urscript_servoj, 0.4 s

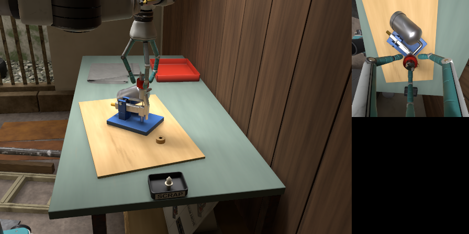R joints 88 14 -88 64 -93 91 -99, 606 28 190, 0 0 -100, 86 -51 0, 51, tips 0 -32 199, 27 16 200, -28 16 200. Torso joints 455. Camera 403 -923 562, 29 84 -46, 95 -30 5
servoj([1.5351, 0.2451, -1.5296, 1.1252, -1.6224, 1.5854, -1.7272])
rq_move(181)
set_thumb([0.000, -0.032, 0.199])
set_index([0.027, 0.016, 0.200])
set_middle([-0.028, 0.016, 0.200])
set_torso([0.455])

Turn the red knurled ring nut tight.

servoj([1.5372, 0.2482, -1.5350, 1.1262, -1.6148, 1.5793, -2.4344])
rq_move(197)
set_thumb([0.000, -0.027, 0.199])
set_index([0.022, 0.013, 0.200])
set_middle([-0.023, 0.013, 0.200])
